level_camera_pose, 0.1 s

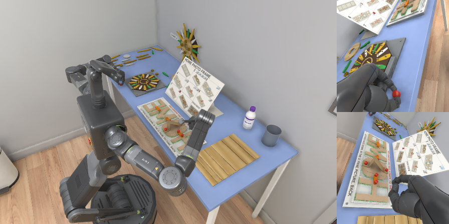R 138 863 824, 0 100 0, -9 0 100, 0, tips 33 78 94, 29 109 121, 5 40 64, -10 38 59, -22 38 55. L -394 1041 1549, 0 100 -1, -97 0 23, 4, tips 15 -33 124, 16 -60 125, 7 -44 67, -10 -41 59, -21 -40 53. Base. Camera 1068, 0 66 75, 100 0 0
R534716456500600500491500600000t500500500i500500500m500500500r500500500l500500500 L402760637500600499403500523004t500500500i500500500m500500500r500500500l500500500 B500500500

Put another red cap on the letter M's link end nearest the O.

Rt501499500i500499500 L403752636500600500403500523000t501494498i501506498m500500498l500500499
